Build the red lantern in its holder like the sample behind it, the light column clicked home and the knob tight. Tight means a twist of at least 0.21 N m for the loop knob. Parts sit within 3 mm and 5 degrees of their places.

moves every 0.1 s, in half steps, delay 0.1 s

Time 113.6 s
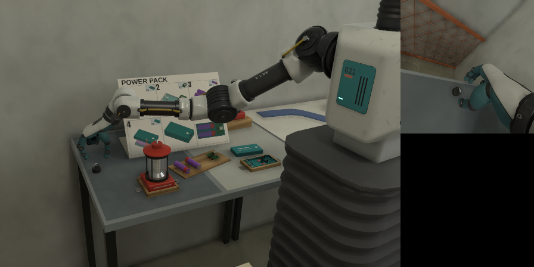C524 R416648531500600500400500492048t515515624i524578626m506578625r490540566l478540559e521596528

R498518496
R493540493
R495550493
R500542496
R504532500
R506522497
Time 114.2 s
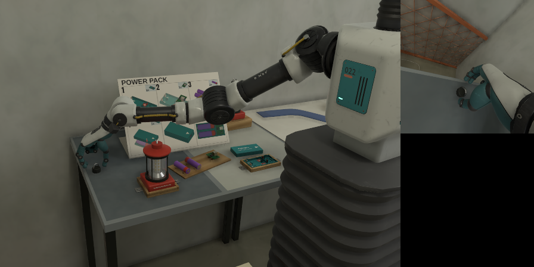C524 R415656530500600500400500492048t515515624i524578626m506578625r490540566l478540559e518595522

R506508497
R504500500500500500500
hold
hold
hold
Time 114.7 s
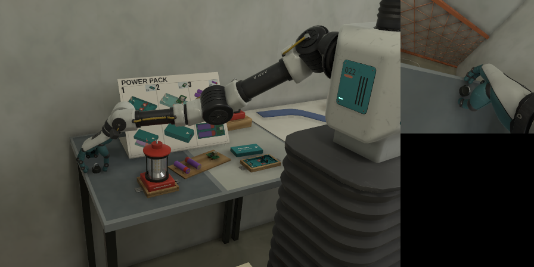C524 R415660530500600500400500492048t515515624i524578626m506578625r490540566l478540559e516594520

Rt500505500i500495500m500495500
hold
Rt500505500i500495500m500495500
Rt500504500i500494500m500495500
Rt500504500i500494500m500495500
Rt500504500i500494500m500495500
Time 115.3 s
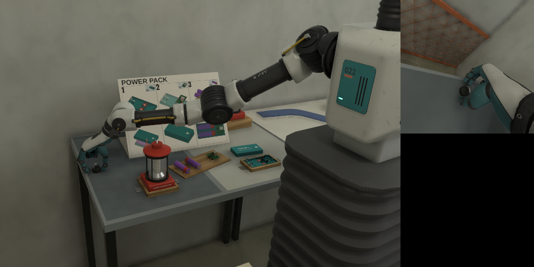C524 R415660530500600500400500492037t515520624i524573626m506573625r490540566l478540559e516594520

Rt500504500i500494500m500495500
Rt500505500i500494500m500495500
Rt500505500i500494500m500495500
Rt500505500i500494500m500495500
Rt500500499i500498500m500497500
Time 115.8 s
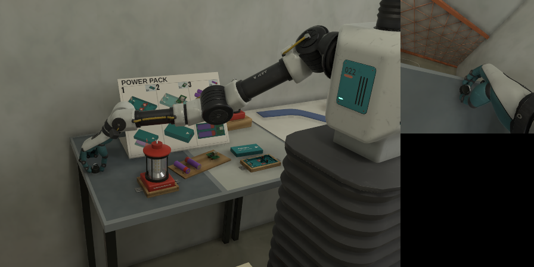C524 R415660530500600500400500492023t515526625i524564626m506565625r490540566l478540559e516594520

Rt500505499i500497499m500498499r500500499
Rt501510497i499496498m500497498r500500497l501500498
Rt501514497i499495498m500496498
Ri499495498r500500497l501500497
Ri499494498m500495498r500500497
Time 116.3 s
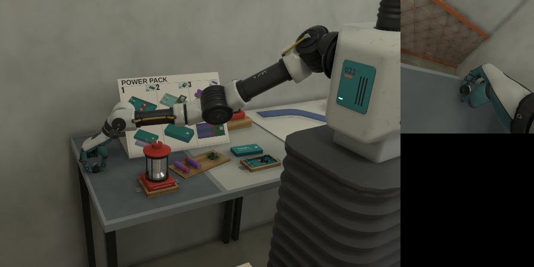C524 R415660530500600500400500492021t515527624i524562625m506564625r490540564l479540558e516594520

Rt501508499i499495499m500496499r500500497l500500498
Rt501508498r500500497l500500498
Rr500500497l500500498
R506492499l500501498
R506472499500496500500r500501497l500501498
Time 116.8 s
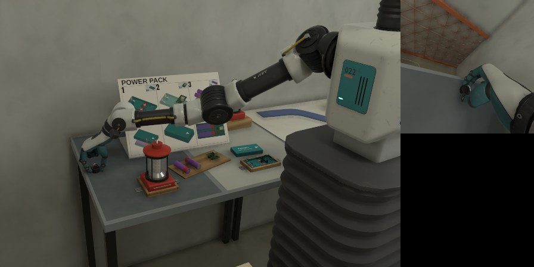C524 R415660530500600500400500492021t515527624i524562626m507564626r490540560l479540555e516594520

R506446499500490500500
R508422501500478502500
R516414500500468500500r499501499l500501498
R522414501500460500500
R526416501500458500500t501510498m499495498r499501499
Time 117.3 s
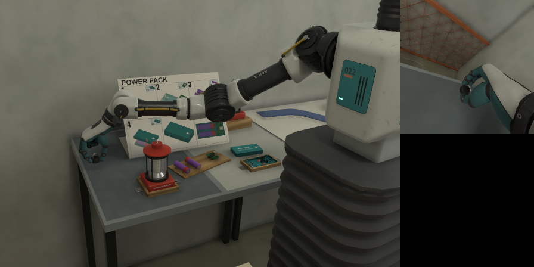C524 R416648530500600500402500480021t515527624i524562626m507564626r490541557l478541552e519594528

R531416502500456500500t502512497i499494498m499494497r500501499
R532420502500456500500
R532420502498456498500
R532420502498458498500m500495498
R531420502498458498500t501512497r500501500
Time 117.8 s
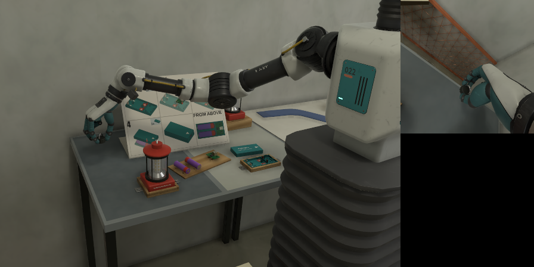C524 R422630531500600501415500447020t515527624i524562625m506563625r490542556l478542551e522588541

R529424503500456500500
R524432501498456500500
R522440499498458500500
R516460498498466498500
R510476499500474498500t501509498i500496499m500497499
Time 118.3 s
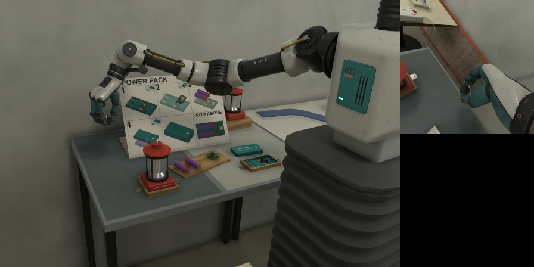C524 R428613532500600500439500421020t515527624i524562625m506563625r490543556l478542551e519579546

hold
R504494500500494500500
hold
hold
hold
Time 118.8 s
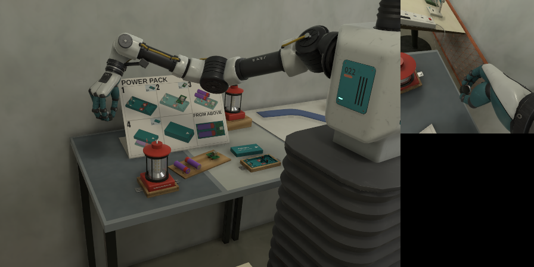C524 R429611532500600500449500414021t515527624i524562626m506564625r490543556l478542551e516577543

hold
hold
B496506500
B489516501
B481527501
B475536501
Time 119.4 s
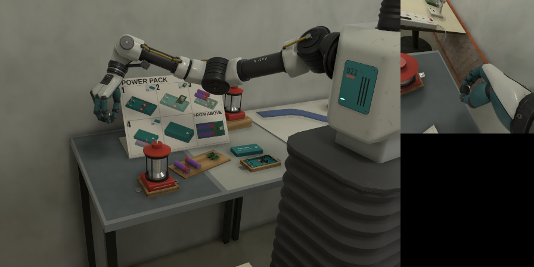C524 R432612530501600500449500414021t515527624i524562626m506564625r490543556l478542551e519577542

R515488494 B470543501
B467547501
B467548501
R502500502 B470544501
B474539501
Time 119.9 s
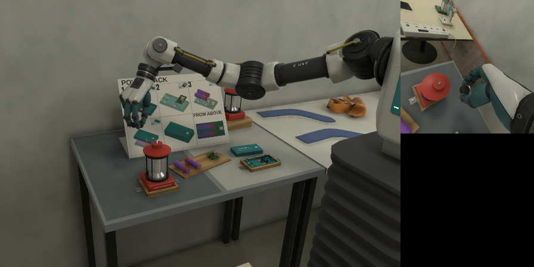C524 R459610517500600500449500414021t515527624i524562626m506564625r490543556l478542551e543577531

B479530501
B486521501
B494509500
hold
hold
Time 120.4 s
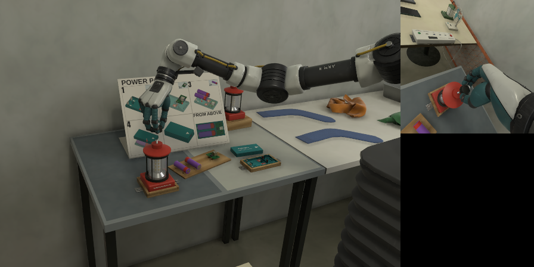C524 R471610511500600500449500414021t515527624i524562626m506564625r490543556l478542551e557576523

hold
hold
hold
hold
hold
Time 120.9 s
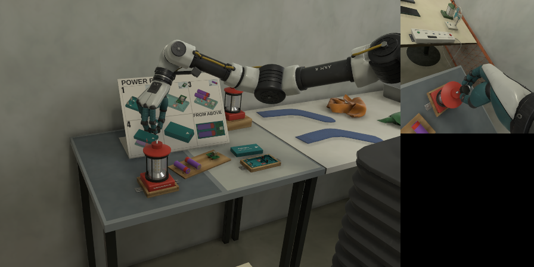C524 R470611510500600500450500414021t515527624i524562626m506564625r490543556l478542551e558577523

hold
R504508498
R507516495
R509522495t500508498i498495498
R508520497
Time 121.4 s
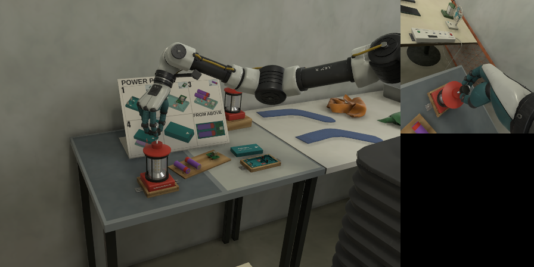C524 R470614510501600500450500414021t515527624i524562626m506564625r490543556l478542551e558577523

R506512499
hold
hold
hold
R504498500
R504500502
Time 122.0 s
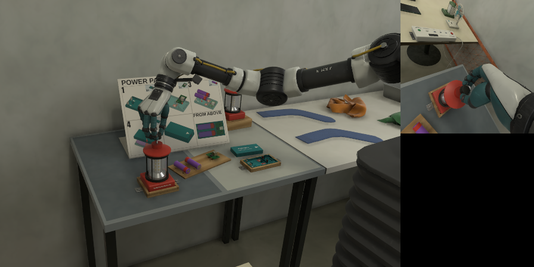C524 R471616510500600500450500414021t514527624i523562625m506564625r490543556l478542551e559579524

R504506502
R504510500
R504512498
R504510498
R504506500
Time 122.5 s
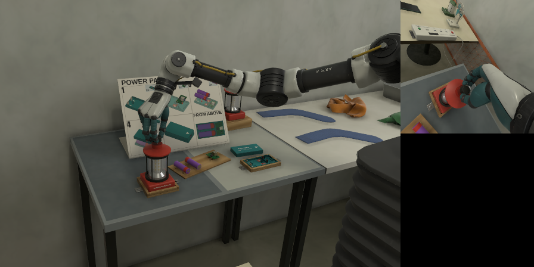C524 R471619510500600500450500414021t514527624i523562625m506564625r490543556l478542551e559579523

hold
Rt502510498
Rt502509498
hold
Ri500495499
Rt501510498m500496499
R504496500500510500500t502512497i499494498m500495498
R504498498500526500500
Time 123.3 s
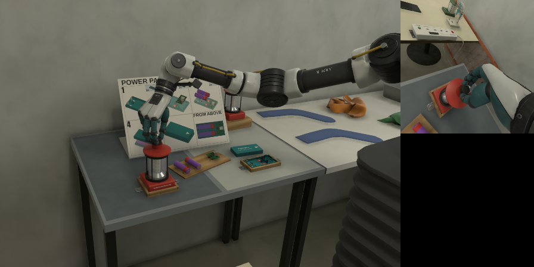C524 R471620510500600500449500414020t515527624i524562625m506564625r490543556l478542551e559580523

R504498500502550500500
R504498498502568500500t501511498
R504498498500580502500t502512497
R503496496498584502500
R503498496498586502500m500494498
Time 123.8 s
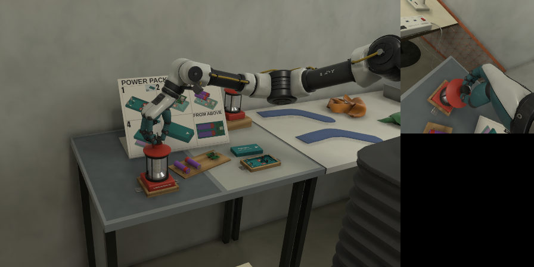C524 R471620510500600501415501447020t514528624i523562625m506564625r490543556l478542551e568582533

R501498494500592500500
R499498494500602500500
R499498494500612500500
R499498494500616500500
R499498494502618500500
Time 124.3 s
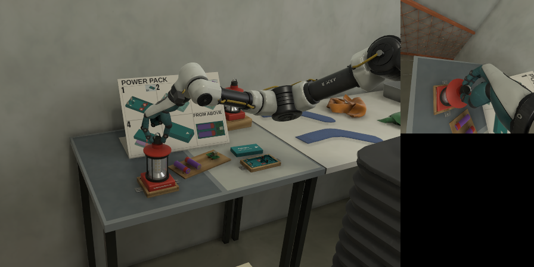C524 R471620510500600499404500527020t514528624i523562625m506564625r490543556l478542551e571593526

R500498496502616500500
R499498494502614498500
R500498496502612498500
R501498494502604498500
R501498494502588498500
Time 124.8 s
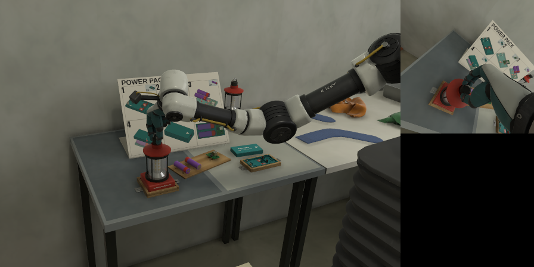C524 R470620510500600500465500594020t514528624i523562625m506564625r490543556l478542551e558596495

R502498496500576500500
R502498496500562500500t504511498
R503498496500550498500
R503498496500534498500
hold
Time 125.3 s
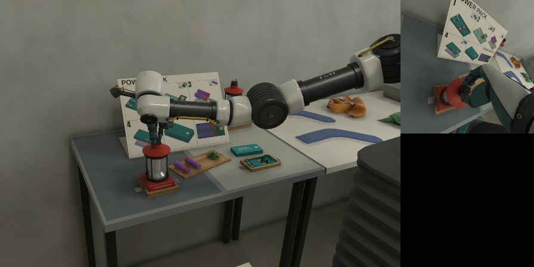C524 R469620510500600500520500598020t514528624i523562625m506564625r490543556l478542551e546579480

R505498495500506500500
hold
hold
R505498495498496498500t503509498i499495499m500495498
R503498496498490498500t501503499i500498499m500498499
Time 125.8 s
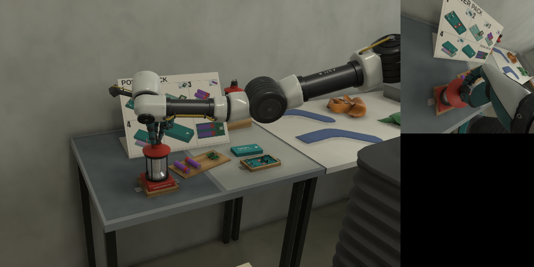C524 R470620510500600501525499597020t515528624i523562625m506564625r490543556l478542551e545574479

R503498496498478500500t500499500i500501500m500501500
R503498496500462500500t500497500i500503500m500503500
R505498495500442500500t500495500i500504500m500505500
R506498497500428498500t500493500i500508500m500507500r500500503l500499501
R504498498498416500500t500495500i500508500m500507500r500498506l501498505
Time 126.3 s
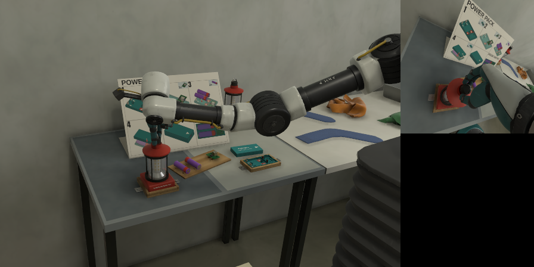C524 R470620510500600500496500600028t515525624i524567625m506569625r490543556l478542551e549585483

R504496500500404500500t500498500i500505500r500499504l500499504
R504496500500394500500i500501500m500501500r500498505l500499503
R504494500500388500500m500498500r500499504l501498503
R502494500498390500500r500498503l501498503
R502494500498388500500r500500502
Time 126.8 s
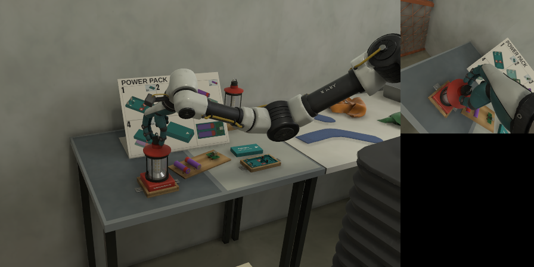C524 R470620510500600501423500564036t515521624i524572625m506573625r490541564l479539557e563599504

R504496498498388500500r500500502
R504496498498388500500l500501501
R502494500498396500500
R500494502498402500500l500501501
R500494500498410500500
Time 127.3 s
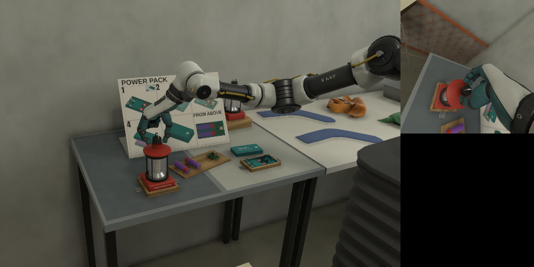C524 R470620510501600501402501478036t515521624i524572625m506572625r490540566l479539559e571589531

R500494500498412500500l500500501
R500494502498412500500
R500496502498416500500
R502496500498422500500
R503494496500432500500
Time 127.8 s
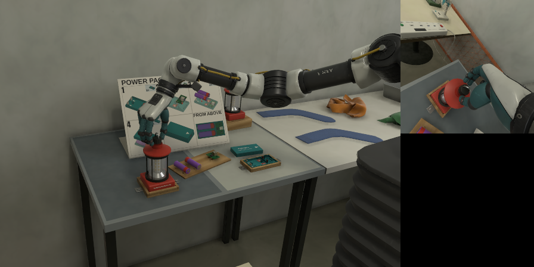C524 R470620511500600500441500420036t515521624i524572625m506572625r490540566l479539560e562581526

R507492495500450500500
R510490497500468500500
hold
hold
hold
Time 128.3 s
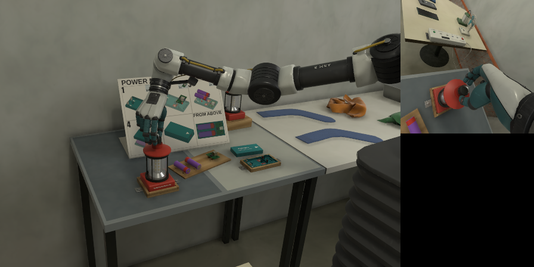C524 R470619510500600500469500405036t515521624i524572625m506572625r490540566l479539560e551574514

hold
hold
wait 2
R508494499
hold
hold
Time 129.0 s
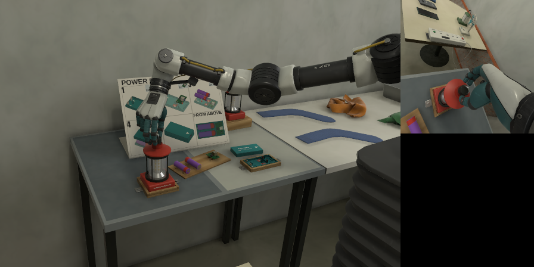C524 R470619510500600500469500405036t515521624i524572625m506572625r490540566l479539560e551574514

hold
Rt500503500i500498500m500498500
Rt500505500i500495500m500495500
Rt500505500
Rt500505500i500495500m500495500
Rt500499500i500495500m500495500
Rt500499500i500495500
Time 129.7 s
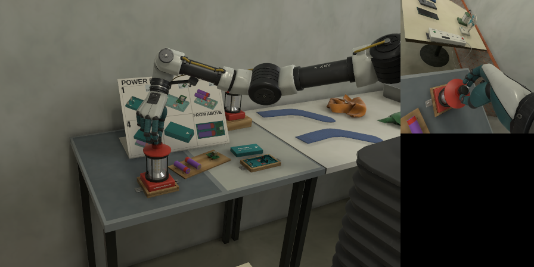C524 R470619510500600500468500405027t515525625i524567625m506567625r490540566l479539560e552574514

Ri500495500m500495500
Ri500495500m500495500
Ri500499500m500495500
Rt500506499i500499499m500500499
Rt501511498i499498499m500499499r500500498l500500498
Rt501515497i499495499m499497498r500500497l501500497
